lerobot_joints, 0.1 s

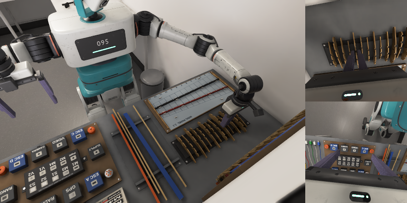R joints 116 78 -77 131 -59 114 -120, 270 -316 1052, 0 0 -100, 0 100 0, 128. L joints 77 42 -68 56 -105 96 14, 583 393 854, -1 -1 -100, 5 -100 1, 13. Torso joints 314. Base. Camera 799 -117 1535, -56 30 -77, 47 88 1
{"right_j1.pos": 115.7, "right_j2.pos": 78.4, "right_j3.pos": -76.7, "right_j4.pos": 131.2, "right_j5.pos": -58.7, "right_j6.pos": 114.2, "right_j7.pos": -119.7, "right_grip.pos": 100, "left_j1.pos": 76.8, "left_j2.pos": 42.2, "left_j3.pos": -67.9, "left_j4.pos": 56.1, "left_j5.pos": -104.8, "left_j6.pos": 95.6, "left_j7.pos": 14.0, "left_grip.pos": 10, "t1.pos": 313.9, "forward.pos": 0.0, "left.pos": 0.0, "turn_left.pos": 0.0}

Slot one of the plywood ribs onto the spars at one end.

{"right_j1.pos": 115.7, "right_j2.pos": 78.5, "right_j3.pos": -76.7, "right_j4.pos": 131.2, "right_j5.pos": -58.7, "right_j6.pos": 114.2, "right_j7.pos": -119.8, "right_grip.pos": 100, "left_j1.pos": 76.7, "left_j2.pos": 42.3, "left_j3.pos": -68.0, "left_j4.pos": 56.5, "left_j5.pos": -105.1, "left_j6.pos": 95.1, "left_j7.pos": 14.1, "left_grip.pos": 10, "t1.pos": 313.9, "forward.pos": 0.1, "left.pos": 0.0, "turn_left.pos": 0.0}
